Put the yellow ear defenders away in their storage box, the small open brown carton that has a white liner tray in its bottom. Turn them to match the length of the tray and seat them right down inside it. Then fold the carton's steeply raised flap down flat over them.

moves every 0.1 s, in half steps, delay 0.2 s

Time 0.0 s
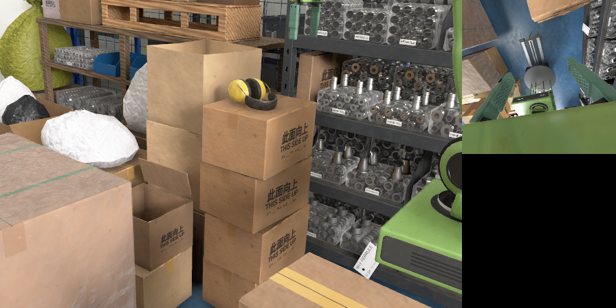C520 R557538605500600500563500578104e617420523

hold
B504500494
B512500479
B521500462
B526501454
B523502459
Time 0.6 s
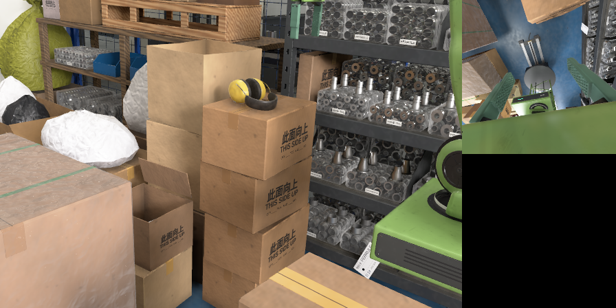C520 R561538613500600500567500574104e616420528

B514501475
hold
hold
hold
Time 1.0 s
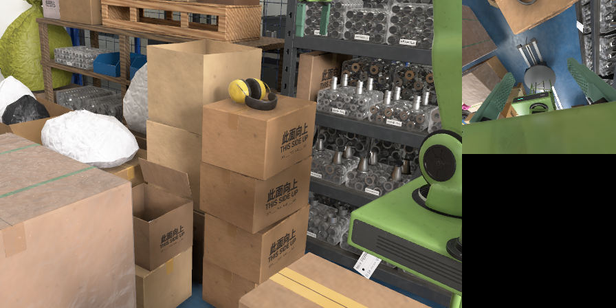C520 R566538624500600500573500568104e615420535

hold
hold
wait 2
R489508511
R474518524500502500492
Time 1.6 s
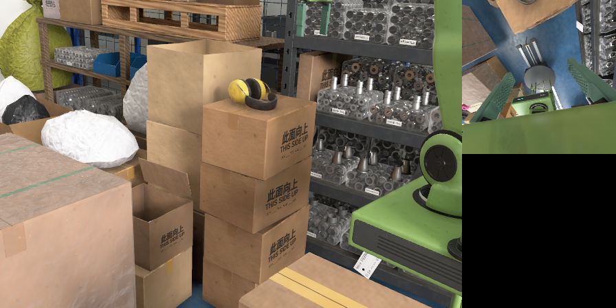C520 R566538624500600500573500569104e615420534

R457530541500504500500
R446538552500506500485
R435548564500508500500
R429550569500508500493
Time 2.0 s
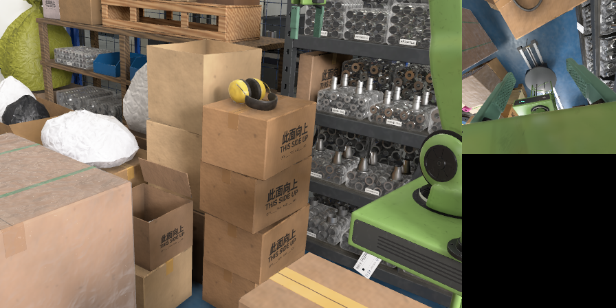C520 R558544631500600500575500567089e608424545

R427550569500508500500
R427550569502508502492
R427548571502508502500
R429546571500506500492
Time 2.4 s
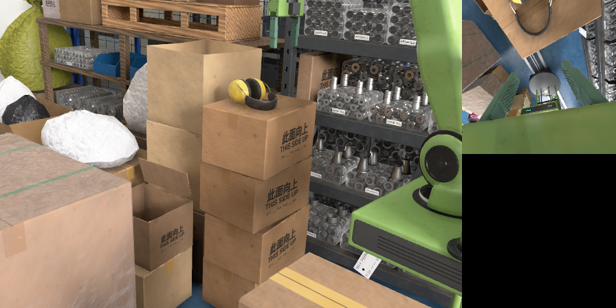C520 R544554644501600499578500562080e594432562

R427548573500506500500
R429548571502508502497
R440544562502506502500
R450540553
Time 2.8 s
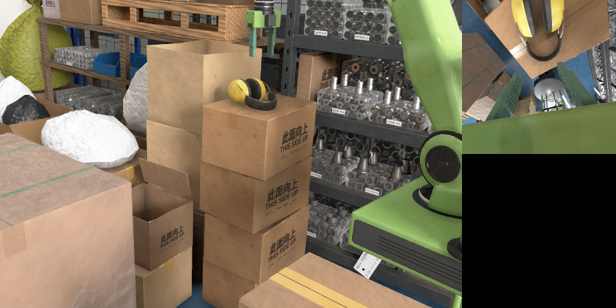C520 R526565661500600499582500557064e581444579

R463532540502502500500
R474526526
R487514515
R493508510
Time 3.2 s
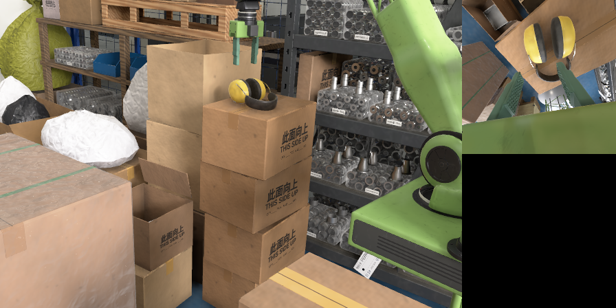C520 R517572670500600500583500556064e573452587

R498502504
hold
hold
hold
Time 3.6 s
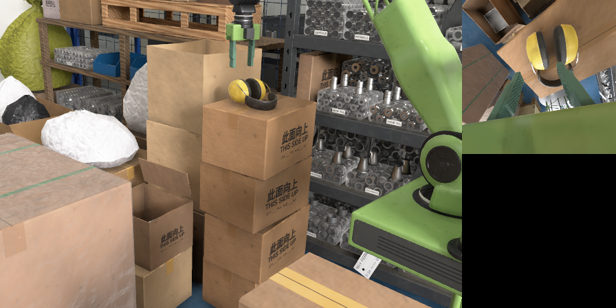C520 R516574671500600500583500556064e573453588

R500512500
R500526500
R500544498
R502554498
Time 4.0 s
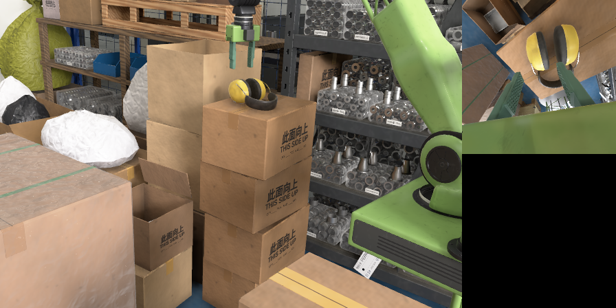C520 R516576671500600500583500556064e572454589

R502556498
R502548498
R502534498
R500522500
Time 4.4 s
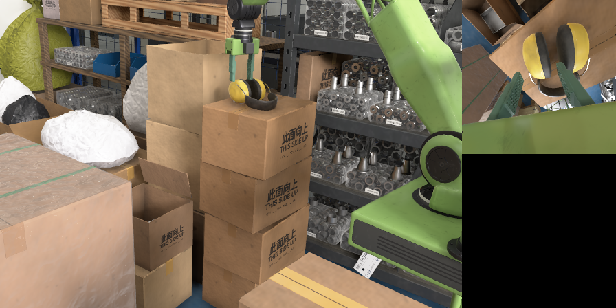C520 R516588671500600500583500556064e570457593

hold
R500502500
hold
hold
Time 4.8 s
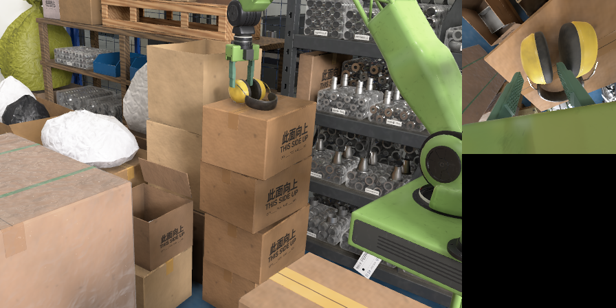C520 R517591671500600500583500556064e569458594

R500498500500500500460
R500500500500500500460
R500500500500500500460
R500500500500500500460
R500500500500500500490
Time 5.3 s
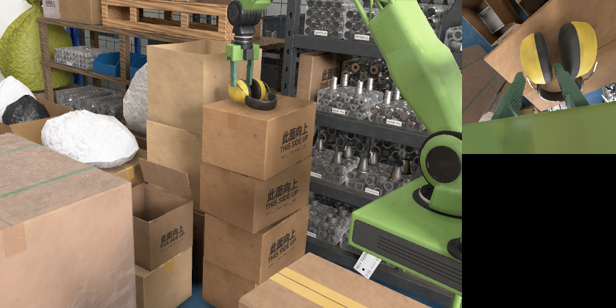C520 R517591671500600500583500556047e569458594

R500500500500500500490
R500500500500500500490
hold
hold
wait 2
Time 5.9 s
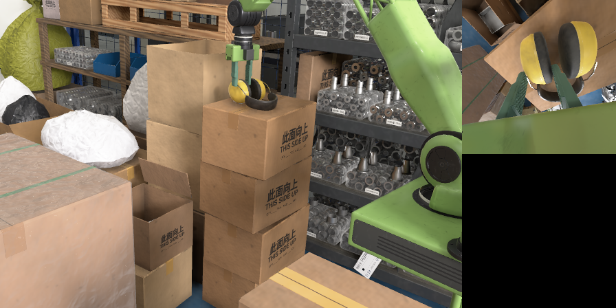C520 R517591671500600500583500556046e569458594

R500482500
R496464500
R486444495500494500500
R468436492500488500500
R443446484500480500500
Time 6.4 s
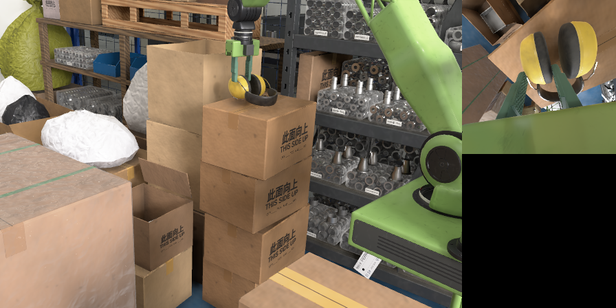C520 R515584670500600500582500557046e570456591

R419466480500472500500
R403486477500466500500
R399490475500464500500
R398492473500464500500
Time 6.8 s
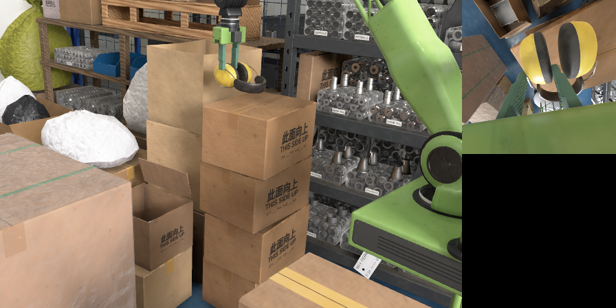C520 R497575665500600500566500575046e563457587

R397494475500464500500
R399492475502464500500
R400494473502466500500
R401498475500464500500
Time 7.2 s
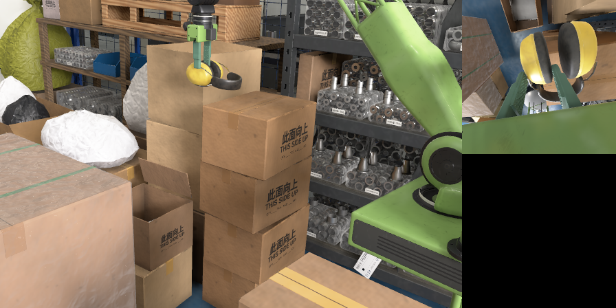C520 R474574659500600500544500590046e551463585

R405502477500464500500
R411510482500464502500
R419518482500464502500
R425530487500464500500
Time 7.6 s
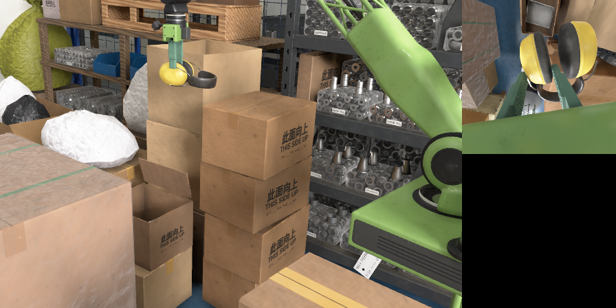C520 R454575654500600500517500598046e538471583

R431538489502466500500
R438548494502466500500
R446556498500464500500
R452566501500464500500
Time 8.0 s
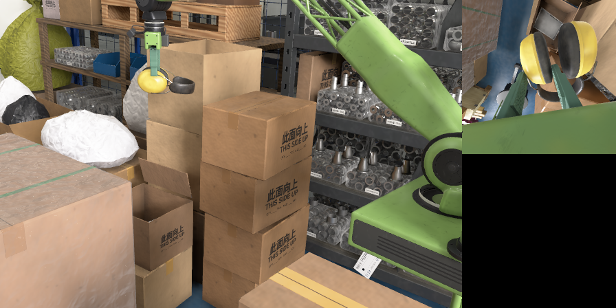C520 R441583651500600500494500600046e527481584

R456574503500464502500
R466582506502464502500
R471590510502464500500
R475594510500466500500
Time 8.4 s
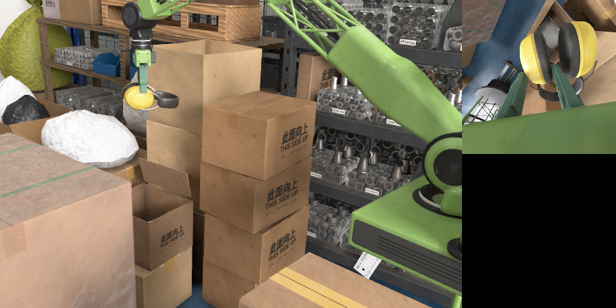C520 R432599652500600500467500594046e518494587

R477598512500466500500
R477600512502464502500
R477600510502466502500
R483602507500472500500
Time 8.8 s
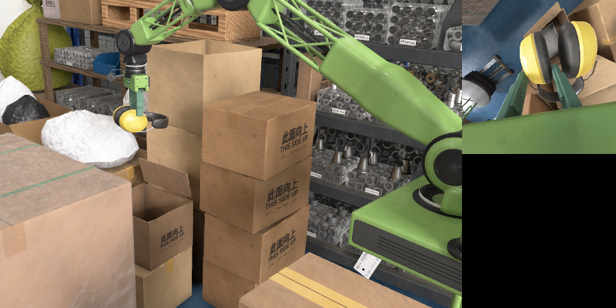C520 R426623655500600500440500580046e510509592

R490600503500478500500
R494586500502484500500
R498568498502492500500
R500548496
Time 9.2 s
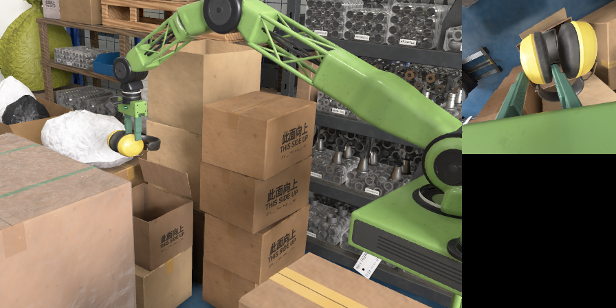C520 R424642655501600500429501570046e505523595

R502534496500500502500
R502518498
R502510500
hold
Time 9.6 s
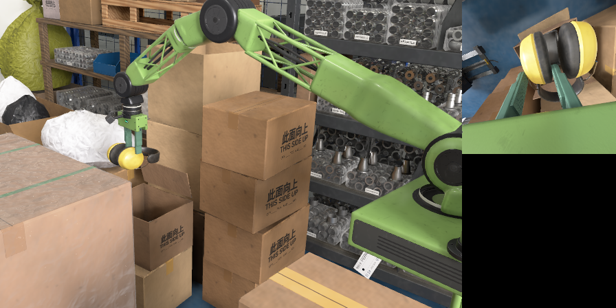C520 R424651655500600500428500570046e503527596

hold
hold
hold
R502516502
R506534506
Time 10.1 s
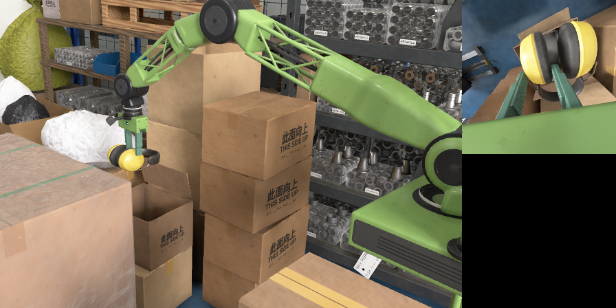C520 R424651655500600500428500570046e503527596

R509558511
R511570515
R513582517
R515584517
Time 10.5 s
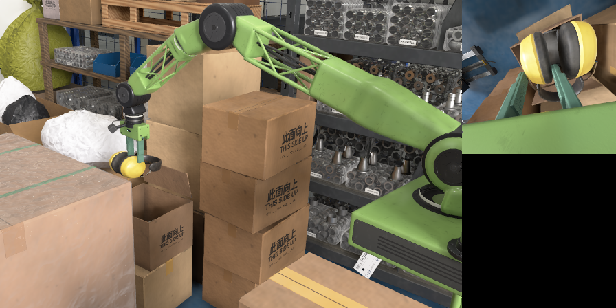C520 R426662657500600500428500570046e502535599

R513584517
R511586515
R511588513
R509588513
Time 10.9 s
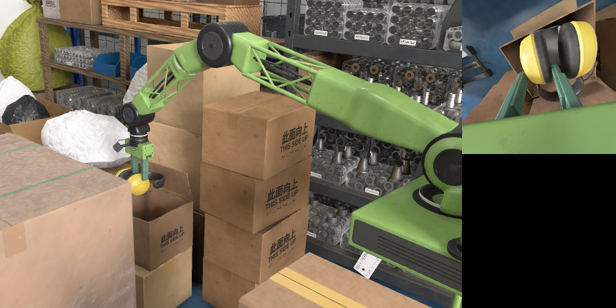C520 R429684661500600500428500570046e501548604

R507592509
R504594504
R502594502
R502596502
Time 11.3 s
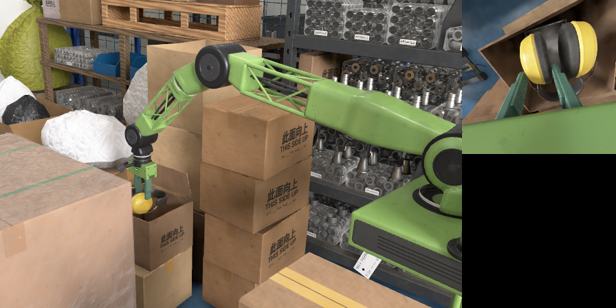C520 R430704662500600500428500570046e499565607

R502594502
R502590504
R502576502
R502562500
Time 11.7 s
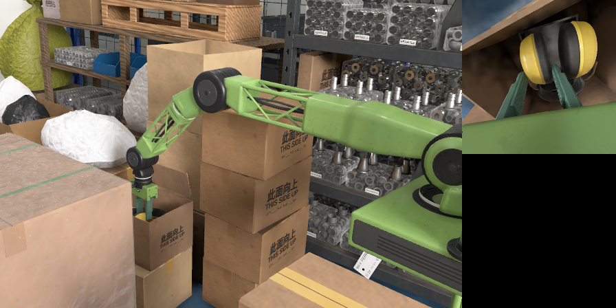C520 R430722663500600500428500570046e498583608

R500544500
R500536500
R500532500
R500530500
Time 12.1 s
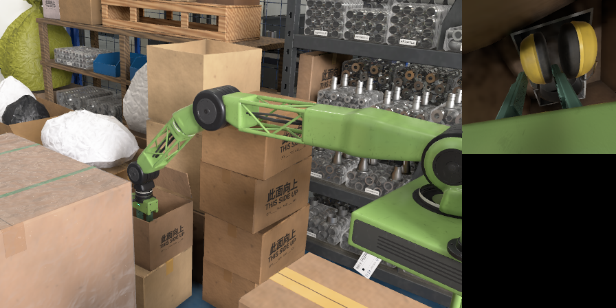C520 R430735663500600500428500570046e498594608

R500522502
R500514500
R500506500
hold
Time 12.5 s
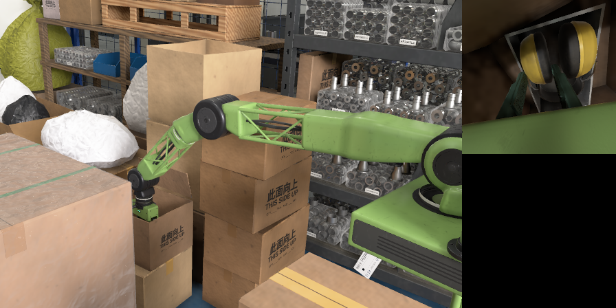C520 R430739663500600500428500570046e499600608

hold
hold
R500504500500500500518
R500502500
R500500500
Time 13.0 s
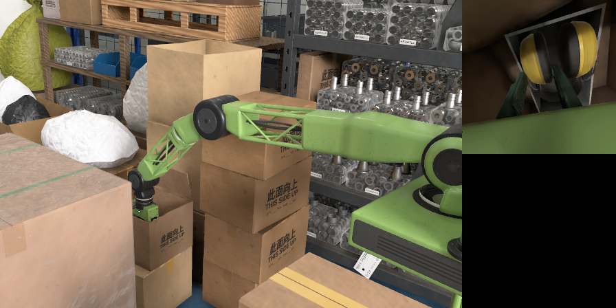C520 R431739663500600500428500570053e499600608

hold
hold
hold
R500482500
R500460500
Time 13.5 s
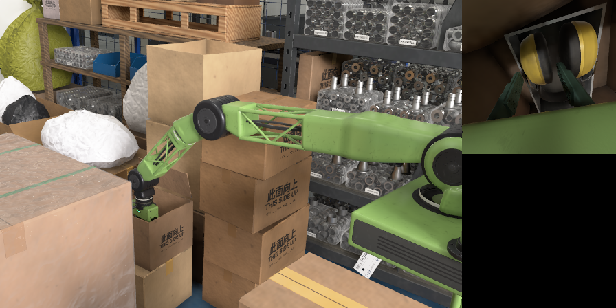C520 R430739663500600500428500570064e499600608

R500434500
R500418500
R500398504500500498500
R503392508502498496500
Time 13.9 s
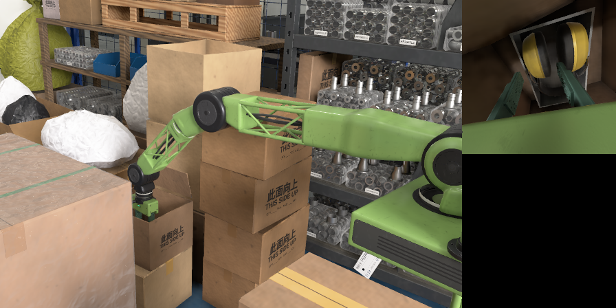C520 R430729663500600500428500570064e498587608

R507390513506496494500
R509390519509494493500
R510392527509494491500
R516396533511492491500
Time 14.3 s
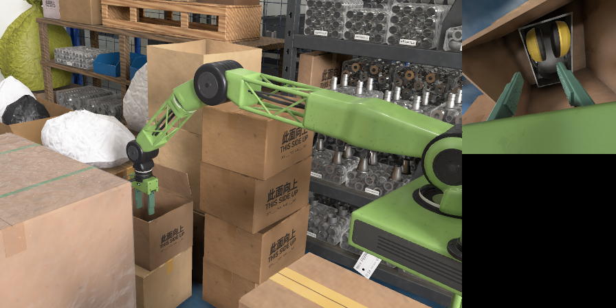C520 R431705665502600504427499568064e499565607

R523400544511492489500
R531404552511492489500
R536412561513492489500
R538414563513492489500
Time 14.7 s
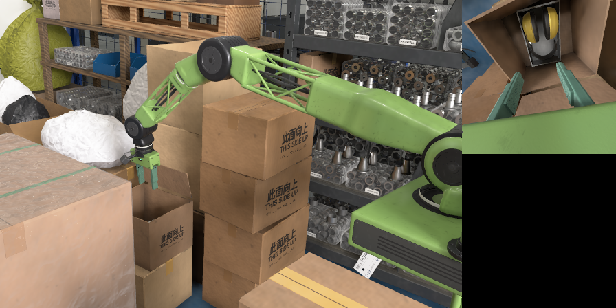C520 R436680675509599513422499563064e503551607

R544438567509494491500
R549466572507496492500
R548502565
R535530546
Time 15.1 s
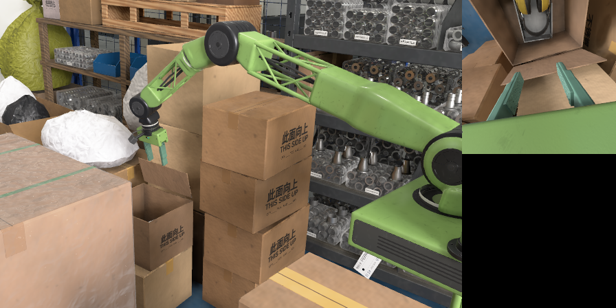C520 R446666690515597520420500559064e509544612

R522550530
R509554513
R504544504
R502524502
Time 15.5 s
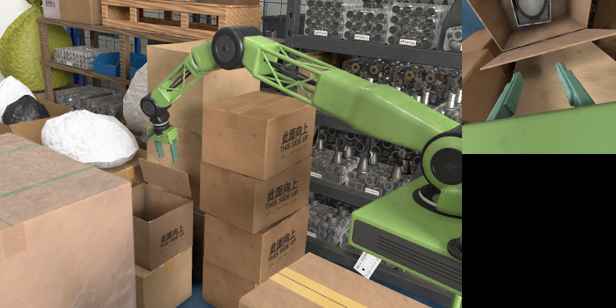C520 R450675697516597521419500559064e511552617

R500508500
hold
hold
hold
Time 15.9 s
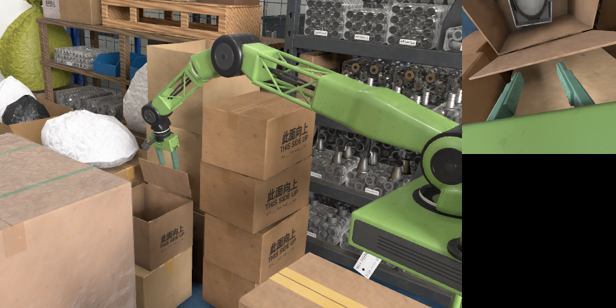C520 R451679697515597521419500559064e511554617

R491504489
R482508477
R474516464
R471522460
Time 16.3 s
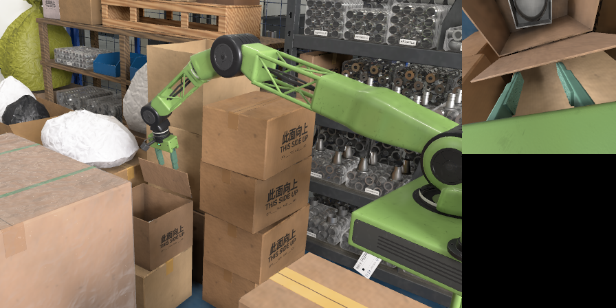C520 R448680694515597521419500559064e509554616

R471532462
R472536466
R474542468
R478546472
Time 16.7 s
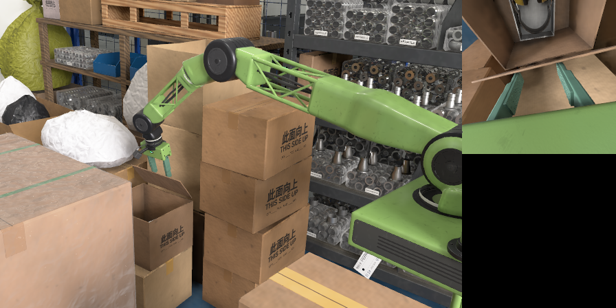C520 R442687686516597521419500559064e505558611

R485550481
R491546487
R493538491
R496534494
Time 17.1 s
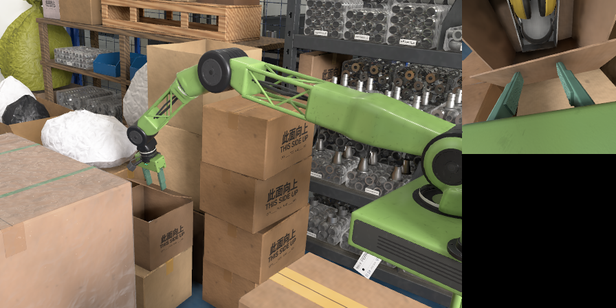C520 R439697682516597521420500559064e501566609

R498524498
R500516500
R500512500
R500508498
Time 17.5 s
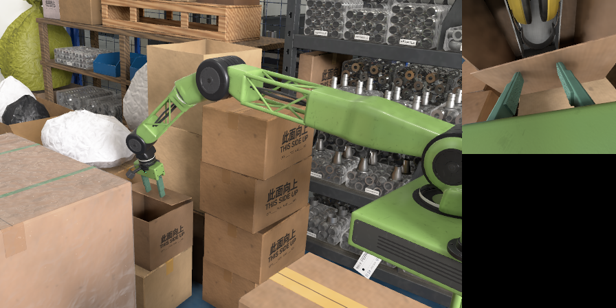C520 R439702681515597521419500559064e500571609

hold
R500500500
hold
hold
R498486498500500500505
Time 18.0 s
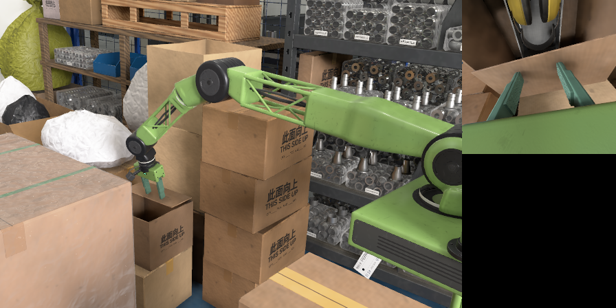C520 R439702681515597521419500559064e500571609

R496468496500500500515
R494444494
R495428492500500500518
R493412489
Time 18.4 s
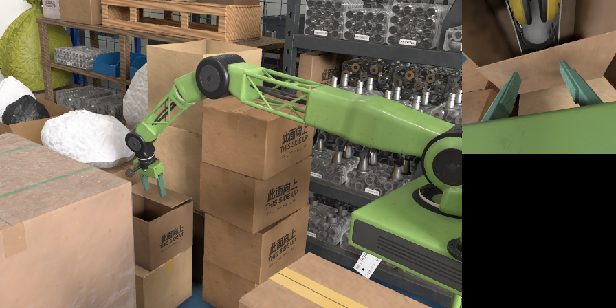C520 R438696680515597521419500559079e500566608

R491408489498500500515
R491416489
R495430492500500500504
R496454496
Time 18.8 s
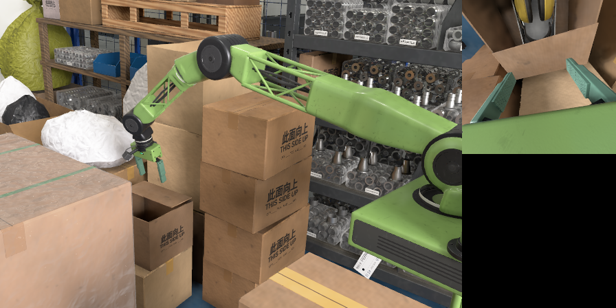C520 R437677678515597521419500559101e501551605

R496472498
R498490498
hold
hold
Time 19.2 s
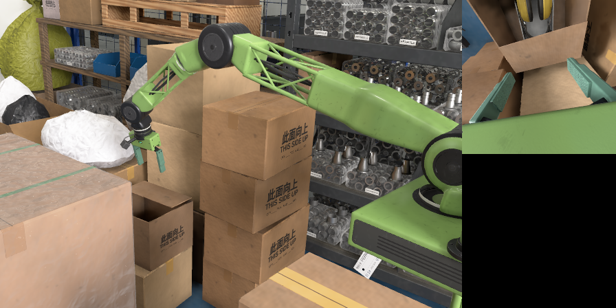C520 R436670677515597521419500559104e502545604

hold
hold
hold
hold
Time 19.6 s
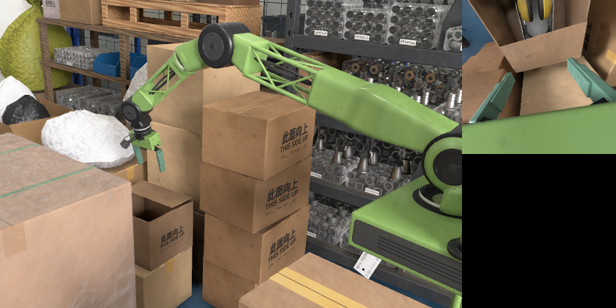C520 R436670677515597521419500559104e502545604

hold
hold
hold
hold
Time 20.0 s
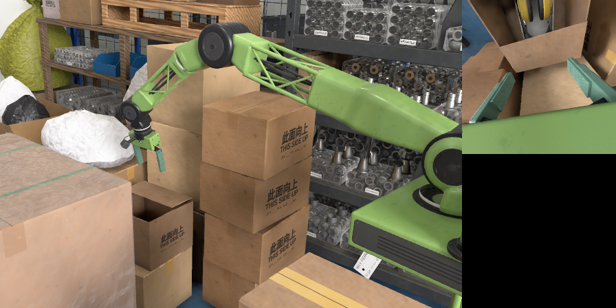C520 R436670677515597521419500559104e502545604

hold
hold
hold
hold
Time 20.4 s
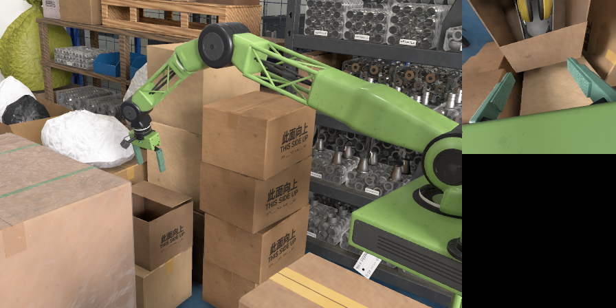C520 R436670677515597521419500559104e502545604

done
